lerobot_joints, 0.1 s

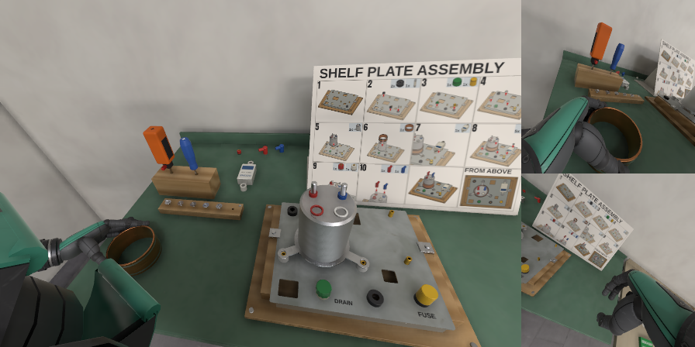R joints 100 88 -59 117 98 -82 12, 430 -333 332, 0 0 -100, 94 34 0, 31, tips 15 24 124, 24 70 126, 6 70 125, -10 40 66, -22 39 59. L joints 107 144 -128 94 161 -60 -49, 185 511 35, 39 -76 -52, -91 -41 -7, 96, tips 16 15 122, 22 -109 123, 4 -102 125, -12 -100 121, -28 -99 105. Torso joints 230. Base. Head 34 33. Camera 135 50 491, 61 47 -64, 56 -83 -8
{"right_j1.pos": 99.9, "right_j2.pos": 88.5, "right_j3.pos": -59.2, "right_j4.pos": 117.2, "right_j5.pos": 98.3, "right_j6.pos": -82.4, "right_j7.pos": 11.6, "right_grip.pos": 32, "right_thumb_x.pos": 15.3, "right_thumb_y.pos": 23.7, "right_thumb_z.pos": 124.4, "right_index_x.pos": 24.0, "right_index_y.pos": 69.7, "right_index_z.pos": 125.8, "right_middle_x.pos": 6.1, "right_middle_y.pos": 69.8, "right_middle_z.pos": 125.0, "right_ring_x.pos": -9.9, "right_ring_y.pos": 40.1, "right_ring_z.pos": 66.1, "right_little_x.pos": -21.6, "right_little_y.pos": 39.4, "right_little_z.pos": 59.4, "left_j1.pos": 106.8, "left_j2.pos": 143.6, "left_j3.pos": -128.4, "left_j4.pos": 94.2, "left_j5.pos": 161.3, "left_j6.pos": -59.5, "left_j7.pos": -48.9, "left_grip.pos": 100, "left_thumb_x.pos": 16.3, "left_thumb_y.pos": 15.1, "left_thumb_z.pos": 121.5, "left_index_x.pos": 22.1, "left_index_y.pos": -109.5, "left_index_z.pos": 122.8, "left_middle_x.pos": 3.9, "left_middle_y.pos": -102.3, "left_middle_z.pos": 125.4, "left_ring_x.pos": -12.5, "left_ring_y.pos": -99.6, "left_ring_z.pos": 121.1, "left_little_x.pos": -27.9, "left_little_y.pos": -98.6, "left_little_z.pos": 105.0, "t1.pos": 229.9, "forward.pos": 0.0, "left.pos": 0.0, "turn_left.pos": 0.0, "pan.pos": 34.4, "tilt.pos": 33.2}

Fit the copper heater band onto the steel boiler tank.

{"right_j1.pos": 99.8, "right_j2.pos": 88.6, "right_j3.pos": -59.3, "right_j4.pos": 117.2, "right_j5.pos": 98.3, "right_j6.pos": -82.4, "right_j7.pos": 11.5, "right_grip.pos": 32, "right_thumb_x.pos": 15.0, "right_thumb_y.pos": 23.4, "right_thumb_z.pos": 124.5, "right_index_x.pos": 24.0, "right_index_y.pos": 70.3, "right_index_z.pos": 125.8, "right_middle_x.pos": 6.1, "right_middle_y.pos": 69.9, "right_middle_z.pos": 124.9, "right_ring_x.pos": -10.0, "right_ring_y.pos": 40.1, "right_ring_z.pos": 66.0, "right_little_x.pos": -21.5, "right_little_y.pos": 39.1, "right_little_z.pos": 59.4, "left_j1.pos": 103.6, "left_j2.pos": 144.3, "left_j3.pos": -124.7, "left_j4.pos": 97.5, "left_j5.pos": 161.4, "left_j6.pos": -59.4, "left_j7.pos": -46.2, "left_grip.pos": 92, "left_thumb_x.pos": 14.3, "left_thumb_y.pos": -8.9, "left_thumb_z.pos": 124.5, "left_index_x.pos": 20.5, "left_index_y.pos": -89.8, "left_index_z.pos": 128.2, "left_middle_x.pos": 3.9, "left_middle_y.pos": -90.3, "left_middle_z.pos": 125.4, "left_ring_x.pos": -12.5, "left_ring_y.pos": -94.6, "left_ring_z.pos": 122.1, "left_little_x.pos": -27.9, "left_little_y.pos": -98.4, "left_little_z.pos": 105.1, "t1.pos": 229.9, "forward.pos": 0.0, "left.pos": -0.2, "turn_left.pos": 0.0, "pan.pos": 34.4, "tilt.pos": 33.2}
